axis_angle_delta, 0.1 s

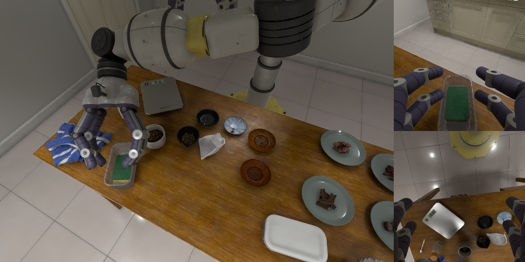R 549 158 993, 0 0 -100, -55 83 0, 202, tips 29 -117 235, 29 116 235, -29 116 235, -29 -116 235. L 976 478 815, 31 77 -56, 93 -37 0, 71, tips 29 48 235, 29 -48 235, -29 -49 234, -29 49 234. Camera 858 831 1342, -23 -54 -81, -92 40 -1

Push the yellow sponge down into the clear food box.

right position: 0.0 0.0 0.0; thumb: 0.0 0.0 0.0; index: 0.0 0.0 0.0; middle: 0.0 0.0 0.0; ring: 0.0 0.0 0.0
left position: -0.4 -0.1 2.3; gripper: 7.1; thumb: 0.0 0.0 0.0; index: 0.0 0.0 0.0; middle: 0.0 0.0 0.0; ring: 0.0 0.1 0.0
